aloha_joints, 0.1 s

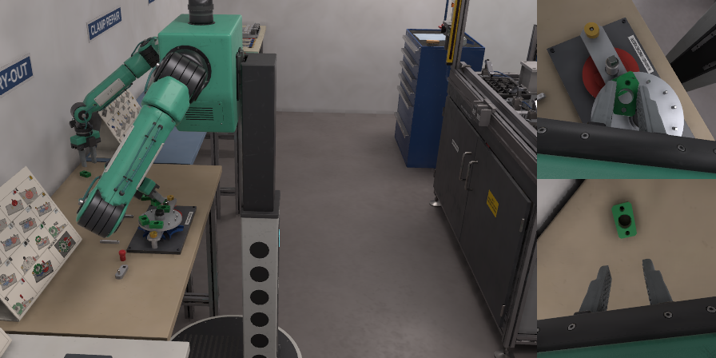R joints 68 47 -105 75 -96 57 -117, 601 -379 76, -3 2 -100, -53 -85 0, 38. L joints 31 38 -84 121 66 -60 -54, 227 11 126, -38 -52 -77, -80 59 0, 25. Torso joints 905. Base. Camera -230 1693 1009, 4 -90 -43, -100 -5 1
[0.539, 0.669, -1.466, 2.110, 1.152, -1.041, -0.947, 0.23, 1.191, 0.822, -1.837, 1.311, -1.676, 0.995, -2.034, 0.35, 0.905, 0.000, 0.000, 0.000]

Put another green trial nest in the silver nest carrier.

[0.461, 0.792, -1.476, 2.208, 1.065, -0.972, -0.910, 0.00, 1.150, 0.764, -1.817, 1.140, -1.640, 0.960, -2.181, 0.35, 0.905, 0.000, 0.000, 0.000]
